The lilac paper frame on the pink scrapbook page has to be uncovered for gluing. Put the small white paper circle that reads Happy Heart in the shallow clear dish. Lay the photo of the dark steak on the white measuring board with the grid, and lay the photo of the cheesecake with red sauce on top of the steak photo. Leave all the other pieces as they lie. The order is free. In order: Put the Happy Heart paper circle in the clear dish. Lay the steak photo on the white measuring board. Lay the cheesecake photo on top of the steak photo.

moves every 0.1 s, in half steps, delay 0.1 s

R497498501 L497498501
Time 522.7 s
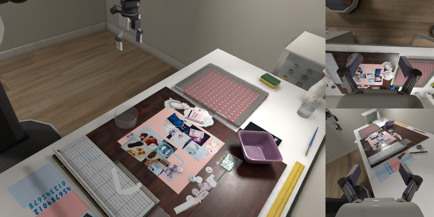C543 R395608318581536546540521411096e315524322 L478621476500600500567500574096e438538538

L498500495498496504500
L502504486499490508495
L504512471499480517500
L509520454496472524495
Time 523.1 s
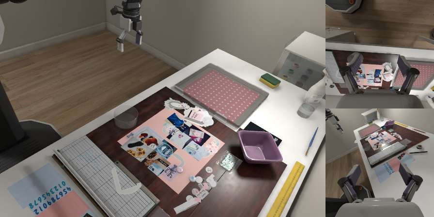C543 R395607319581536545540521411096e315524322 L479622475496600499563503577091e439535535

L516526439493462532500
L520530430491454535495
L521532422491448535500
L522532420492446534495
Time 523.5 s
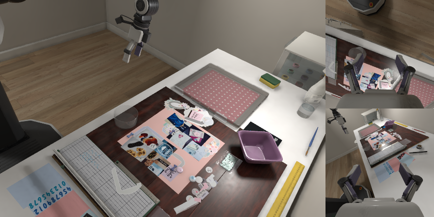C543 R395608318581536545540521411096e315524323 L483628462474596492537518591081e446529511

L521532422491442531500
L521532422490442528495
L523532423491440526500
L524534421491438526495
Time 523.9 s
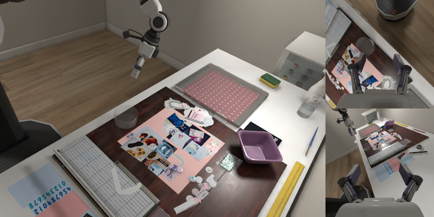C543 R395608319581536545540521411096e314524323 L488636444460587472489526596072e455539487

L524534421490438524500
L523532423490438522495
L526532422489436521500
L526532422489436519495
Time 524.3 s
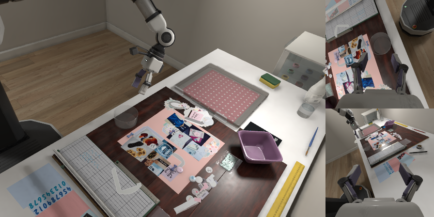C543 R395608319581536545540521411096e314524323 L493642430461580454452525584062e457547480

L526532422489436519500
L527532422489436519497
L527532424487436519500
L527532422486436518500
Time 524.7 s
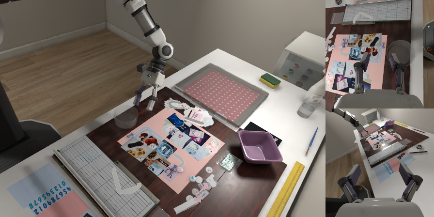C543 R395608319581536545540521411096e314523323 L499650414475572435418520554055e459555472

L527532424486436518500
L528530425485436520500
L527528429485440520500
L524526436486448518500
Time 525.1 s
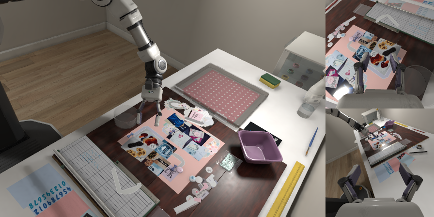C543 R395608319581536545540521411096e314523323 L505657398496563423401510513055e458563463

L517520451487458514500
L513514466490468509500
R497498501 L508504482493480506500
L503500493
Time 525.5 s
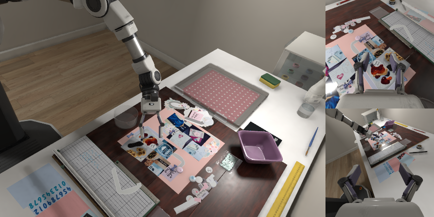C543 R395608318581536546540521411096e314523323 L508661388511558419401501487055e456569455

hold
hold
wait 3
L497494503
hold
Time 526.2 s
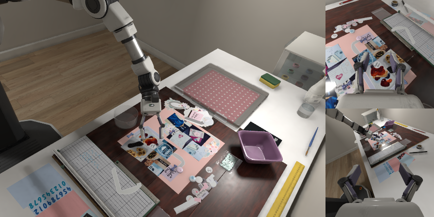C543 R395608318581536546540521411096e314524322 L509661388512557419401500485055e456569454

hold
hold
L501512503500500500485
L505526504500500500474
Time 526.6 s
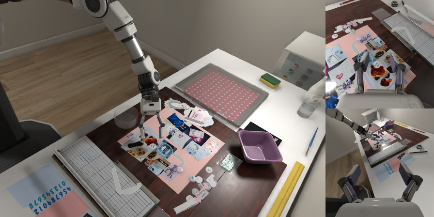C543 R395608318581536546540521411096e314524322 L509661388513557419401500485055e456569454

L507538505
L505542504
L503538503
L499530502
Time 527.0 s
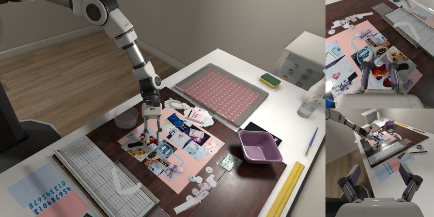C543 R395608318581536546540521411096e314524322 L510668388512557419401500485029e456577453

L497522501
L497520503
L497520503
L497526503503498499496
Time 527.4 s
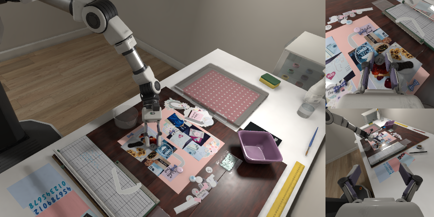C543 R395607319581536546540521411096e314523322 L510672389512557418401500485029e455582453

hold
L497528501
L499528502504500502497
L497528501504500500490
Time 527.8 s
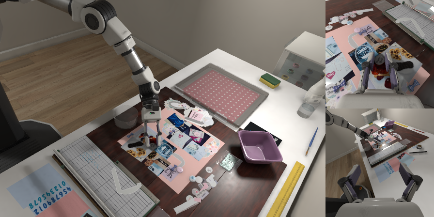C543 R394607318581536546540521411096e315524322 L510672389513556418401500484028e455584453

L497526501506500501500
L497528501506500501490
L499528502
hold
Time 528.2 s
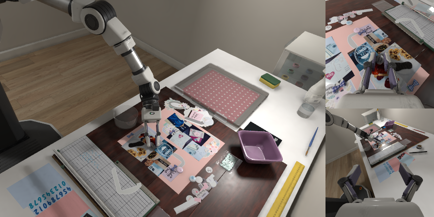C543 R394608318581536546540521411096e315524322 L510672388513555418401500485020e455584453

L501526503
L501524503
L501518503506498501510
L499512502
L499508502
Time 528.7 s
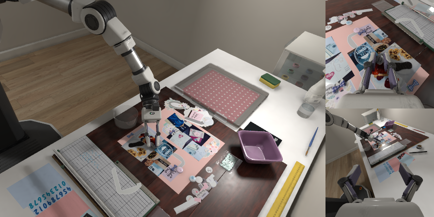C543 R394608318581536546540521411096e315524322 L510672388512556418401499485020e455584453

L498506504503500497492
hold
L497506503503500499500
hold
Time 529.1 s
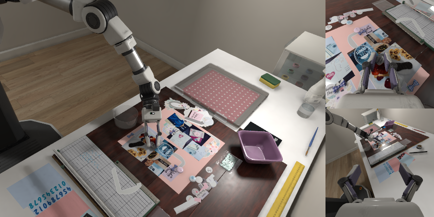C543 R395608318581536546540521411096e315524322 L510672389513556418401500484021e455582453

hold
hold
hold
L499502502
L499498502503500499492
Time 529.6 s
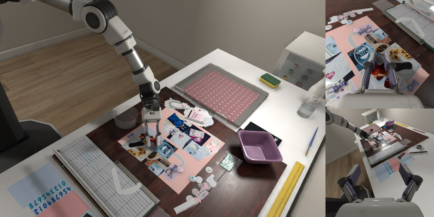C543 R395608318581536546540521411096e314524322 L510672388513557419401500484021e455582453

L499496502
hold
hold
hold
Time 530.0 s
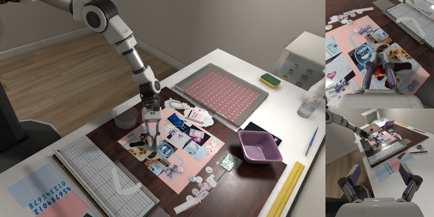C543 R395608318581536546540521411096e314524323 L511672389513557419401500484013e455581453

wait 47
L497496503
L497492503
L497484501
L497476501
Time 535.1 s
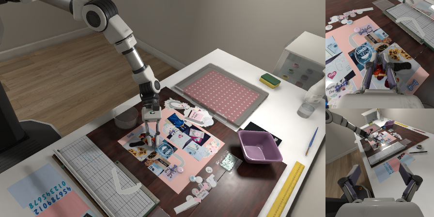C543 R395608318581536546540521411096e314524322 L510671389513557419401500484013e455580453

L497470501
L497470501
L497472501
L497482501
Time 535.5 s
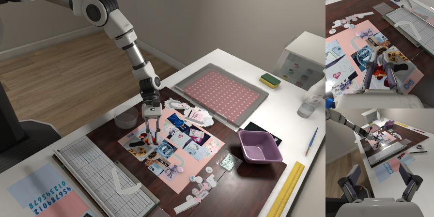C543 R395608318581536546540521411096e314524322 L510667389513557419401500484013e456575453

hold
hold
L494494499500506500509
L489492500500512500516
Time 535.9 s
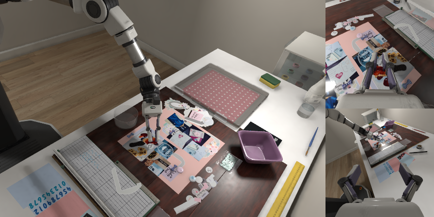C543 R395608318581536546540521411096e314524322 L510665389513557419401500484013e456573454

L487490499500514500500
L489492500499512502500
L491494500
hold
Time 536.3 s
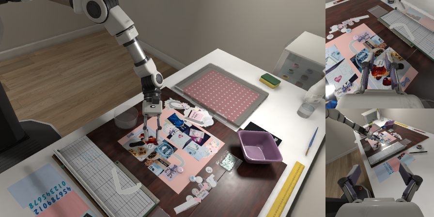C543 R395608318581536546540521411096e314524322 L509663388506557418400500493029e456574454

hold
hold
L496510500
L496522500501500498500
L494530499
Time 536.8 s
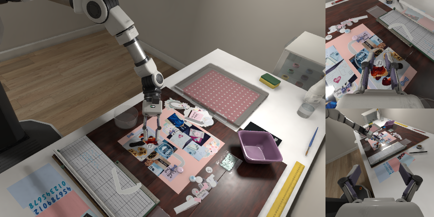C543 R395608318581536546540521411096e314524322 L508664388505557418400500493029e456574454

L496530500
L497526503498500499500
L497522503
L497518503
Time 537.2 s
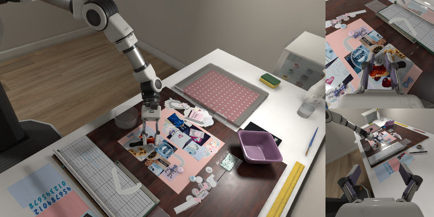C543 R395608318581536546540521411096e314524322 L508670388505557418400500493029e455580453

L497518501
L497518501
L497524501502500501495
L497526501
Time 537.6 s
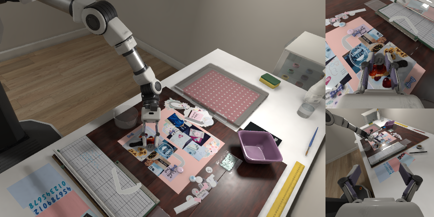C543 R394607319581536546540521411096e314524322 L508672388505556417400500494029e455585453

hold
hold
L497526501505500498493
hold
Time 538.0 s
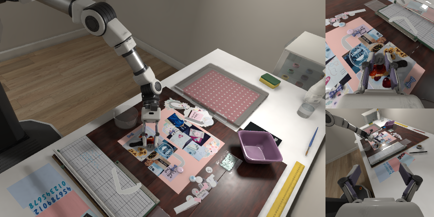C543 R394608318581536546540521411096e315524322 L508672388505555417400500494027e455585453

L497526501504498500490
hold
L497526501504500500497
L496524500
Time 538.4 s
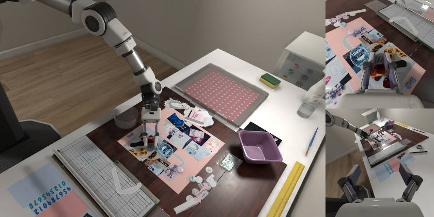C543 R394608318581536546540521411096e315524322 L508672388506555417400500493023e455585453

L496522500
L496516500
L496510500
L496506500
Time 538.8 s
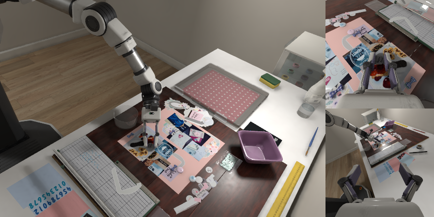C543 R395608318581536546540521411096e315524322 L508672388505555417400500493023e455585453

L496504500
hold
hold
L495504502503500499492
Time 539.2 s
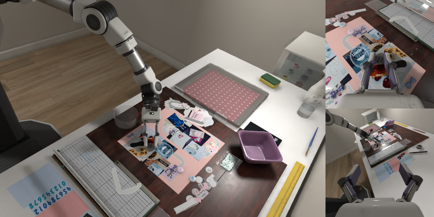C543 R395608318581536546540521411096e314524322 L508672388505556418400500493023e455583453

hold
hold
L496502500
L496502500502500501494
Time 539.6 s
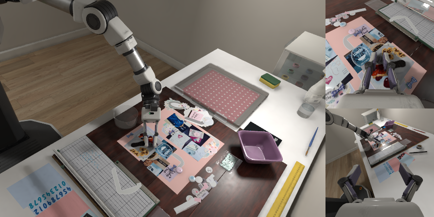C543 R395608318581536546540521411096e314524322 L508672388506557418400500493017e455583453

hold
L497502501
hold
hold
hold
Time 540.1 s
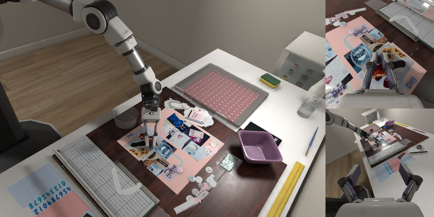C543 R395608318581536546540521411096e314524322 L508672388506557418400500493011e455583453

L497500503500500500497
L497500503500500500504
L497498501
L496496500500500500508
L496490500
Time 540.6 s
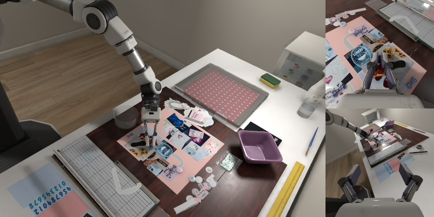C543 R395608318581536546540521411096e314524322 L508672388506557418400500493008e455582453

L497482501
L497474501
L497468501
L497470503
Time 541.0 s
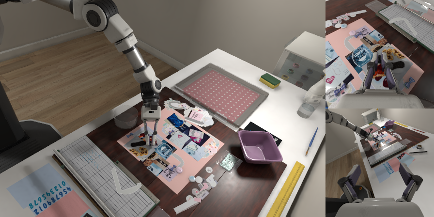C543 R395608318581536546540521411096e314524322 L508669388506557418400500493008e455579453

L499472502
L497484501
hold
L497498501
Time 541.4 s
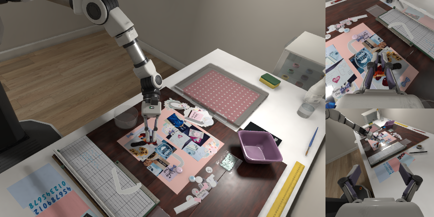C543 R395608318581536546540521411096e314524322 L508664388506557418400500493008e456574454

hold
hold
L496480505
L489466510503500499500
L472460529508500501500
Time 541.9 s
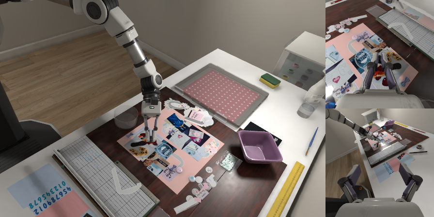C543 R395608318581536546540521411096e314524322 L508663388506557418400500493008e456573454

L450466550514502502500
L433478569519502502500
L422492577521502503500
L420500583523502503500
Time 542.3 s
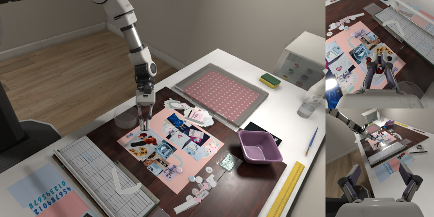C543 R395608318581536546540521411096e314524322 L499657397506563423400501493008e456557461

L423504580523502503500
L432514571521502503500
L445530557516502503500
L466546533510502502500
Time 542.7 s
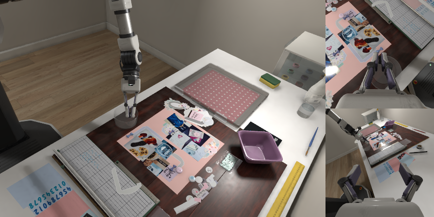C543 R395608318581536546540521411096e314524322 L485658412505574433400501493008e456547473

L485554513
L495548502
L497534501500500500521
L497516501
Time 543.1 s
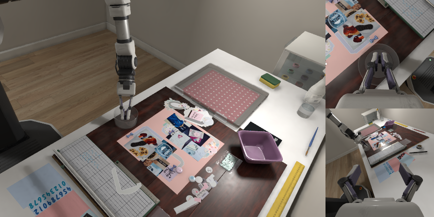C543 R395608318581536546540522411096e314524322 L481668416504577436400500494008e458553471

L497504501
hold
hold
hold
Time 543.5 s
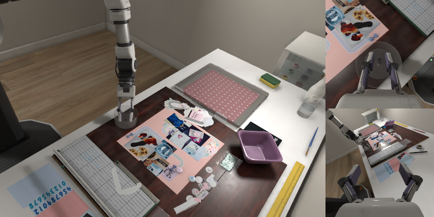C543 R395608318581536546540521411096e314524322 L481670416504576436400500494029e458555470

hold
hold
L497500501
hold
hold
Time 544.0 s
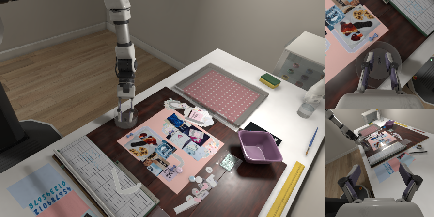C543 R395608318581536546540521411096e314524322 L481670416504576436400500494029e458555470

hold
L497480501
L498460499
L501438492
L509426480498502499521
